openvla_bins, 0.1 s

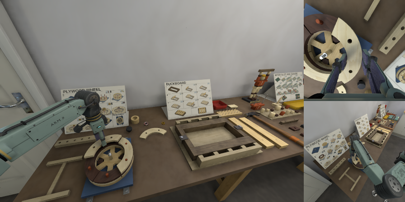R -265 207 537, 0 88 48, -68 -35 64, 40. Base. Camera 534, 0 -87 -49

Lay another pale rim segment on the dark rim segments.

128 128 128 128 128 128 64 128 128 128
